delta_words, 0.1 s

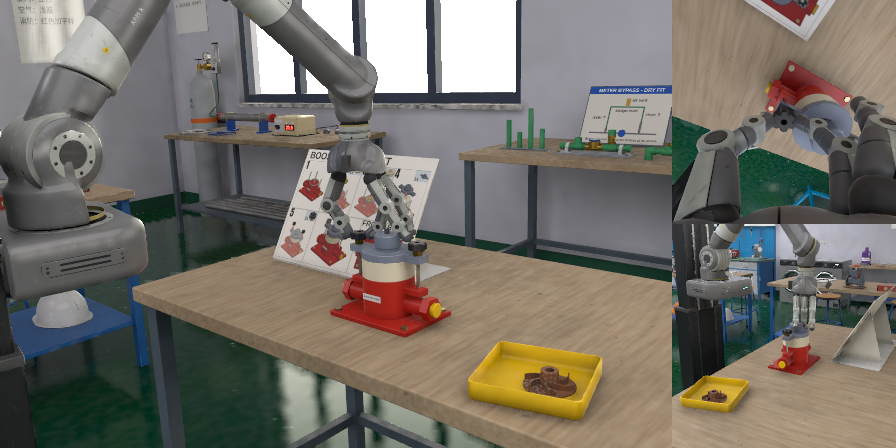R 28 320 1315, 0 100 0, 94 0 -35, 23, tips 0 -24 175, 30 95 176, 0 22 177, -30 104 173. Base. Camera 484, -1 23 97, 100 5 0

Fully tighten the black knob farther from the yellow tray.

R up 1 cw 7 close 15t500518493i500500500m500473488r500503498 B500500500
